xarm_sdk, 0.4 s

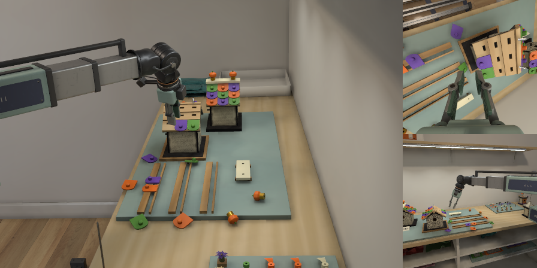R 572 -507 187, 40 0 -92, 87 -30 38, 24. Base. Camera -976 -720 730, 93 8 -36, 6 -100 -5
arm.set_servo_cartesian([572.3, -506.8, 186.8, 157.2, -6.9, 73.7])
arm.set_gripper_position(213)
base.move(0.0, 0.0, 0.0)

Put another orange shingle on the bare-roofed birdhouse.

arm.set_servo_cartesian([490.1, -472.7, 167.2, 171.6, -9.9, 40.7])
